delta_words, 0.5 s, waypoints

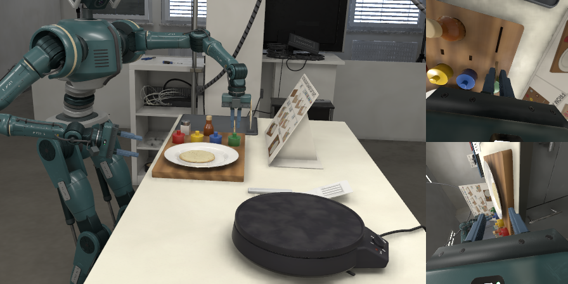R -247 511 1529, 96 24 13, -23 97 -3, 50. L 101 496 1784, 0 100 0, 100 0 -7, 11. Base. Camera 1432, 1 30 95, 100 -3 0

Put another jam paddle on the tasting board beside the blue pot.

R right 0 tipaway 0 L right 2 up 55 away 6 open 15 B500500500
